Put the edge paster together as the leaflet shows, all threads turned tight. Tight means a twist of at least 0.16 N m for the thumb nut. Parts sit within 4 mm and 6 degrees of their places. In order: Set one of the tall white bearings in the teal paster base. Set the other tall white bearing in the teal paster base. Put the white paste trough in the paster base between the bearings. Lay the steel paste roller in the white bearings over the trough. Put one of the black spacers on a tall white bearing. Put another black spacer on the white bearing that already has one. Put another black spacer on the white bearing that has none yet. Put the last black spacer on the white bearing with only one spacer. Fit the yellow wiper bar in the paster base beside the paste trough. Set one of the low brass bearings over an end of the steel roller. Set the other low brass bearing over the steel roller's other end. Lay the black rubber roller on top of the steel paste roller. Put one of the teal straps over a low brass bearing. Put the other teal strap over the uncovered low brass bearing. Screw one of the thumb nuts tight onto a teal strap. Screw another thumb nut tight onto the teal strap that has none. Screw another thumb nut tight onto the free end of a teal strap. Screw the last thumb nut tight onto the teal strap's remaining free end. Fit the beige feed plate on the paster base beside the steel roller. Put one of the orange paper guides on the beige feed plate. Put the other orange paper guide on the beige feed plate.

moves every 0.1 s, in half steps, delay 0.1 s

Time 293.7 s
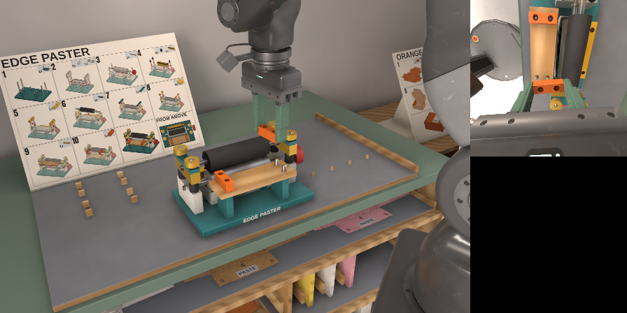C529 R512587427500600500441500581049e546463373

R509534496
R502516500
R500504500
hold
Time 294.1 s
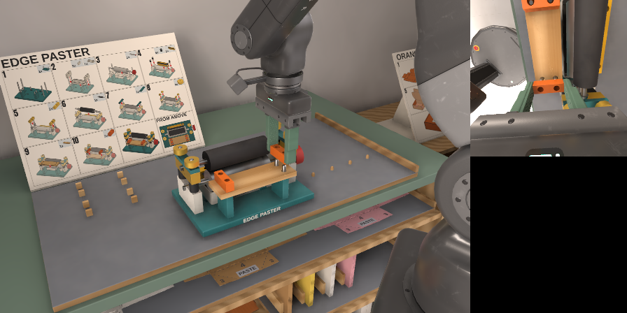C529 R517597426500600500453500588049e543464377

hold
R500504498
R500510498
R502514498
R502514498
